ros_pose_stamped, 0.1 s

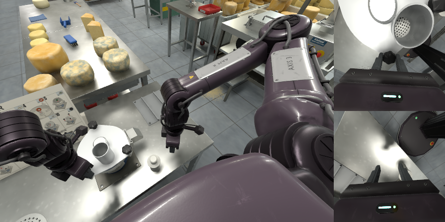R 324 -209 141, 0 0 -100, -76 65 0, 52. L 387 117 187, 0 0 -100, -83 -55 0, 35. Base. Camera 117 -42 708, 51 -34 -79, -55 -84 0
right_pose: {position: {x: 0.3244, y: -0.2092, z: 0.1412}, orientation: {x: -0.421, y: 0.907, z: 0.002, w: 0.002}}
right_gripper: {position: 0.0517}
left_pose: {position: {x: 0.3866, y: 0.1169, z: 0.1867}, orientation: {x: 0.882, y: -0.472, z: 0.001, w: 0.001}}
left_gripper: {position: 0.0350}
base: {forward: 0.0000, left: 0.0000, turn_left: 0.000}

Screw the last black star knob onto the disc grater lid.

right_pose: {position: {x: 0.3246, y: -0.2092, z: 0.1414}, orientation: {x: -0.421, y: 0.907, z: 0.002, w: 0.002}}
left_pose: {position: {x: 0.3860, y: 0.1173, z: 0.1841}, orientation: {x: 0.744, y: -0.668, z: 0.001, w: -0.003}}
left_gripper: {position: 0.0257}
base: {forward: 0.0002, left: 0.0000, turn_left: 0.000}
